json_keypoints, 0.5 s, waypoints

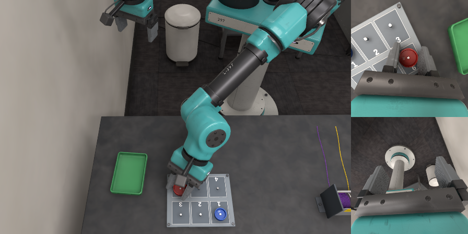R 602 -285 203, 0 0 -100, 0 -100 0, 94. L 921 14 30, 57 -11 -82, -17 -99 1, 37. Camera 1153 119 728, -51 -25 -82, -45 89 0
{"right": {"points": [602.2, -285.1, 322.7, 602.1, -228.0, 202.7, 602.1, -342.0, 202.6]}, "left": {"points": [852.8, 26.9, 128.1, 916.0, -14.2, 30.5, 925.6, 41.9, 29.7]}}

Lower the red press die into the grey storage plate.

{"left": {"points": [852.7, 26.9, 127.3, 913.8, -26.5, 29.9, 927.7, 54.3, 28.8]}}
